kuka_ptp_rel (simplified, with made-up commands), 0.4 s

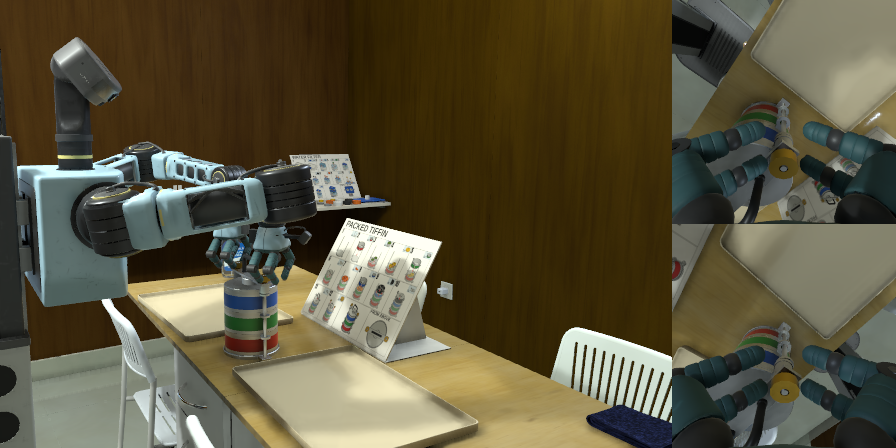R joints 102 30 -97 104 -81 86 35, 435 -67 177, 0 0 -100, -79 -61 0, 30, tips 19 -23 109, 19 23 109, -19 23 109, -19 -23 109. L joints 107 41 -102 114 -79 84 109, 416 117 176, 0 0 -100, 79 61 0, 31, tips 19 23 109, 19 -23 109, -19 -23 109, -19 23 109. Torso joints 628. Base. Camera -167 -1255 524, 54 83 -16, 84 -54 1

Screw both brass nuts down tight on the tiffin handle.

R: PTP_REL {A1 -0.09, A2 0.03, A3 0.08, A4 -0.03, A5 -0.06, A6 0.03, A7 -1.01}
R: GRIP(30.0)
L: PTP_REL {A1 0.05, A2 -0.10, A3 0.01, A4 0.07, A5 0.03, A6 0.05, A7 0.94}
L: GRIP(30.7)
